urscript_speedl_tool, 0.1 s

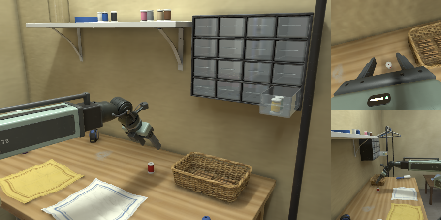R -65 471 1135, 37 76 54, 83 -1 -55, 70. Camera 1363, 0 27 96, 100 0 0

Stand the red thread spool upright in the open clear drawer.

speedl(in_tool([-0.079, -0.001, 0.084, 0.00, -0.08, 0.00]), a=5)
rq_move(93)
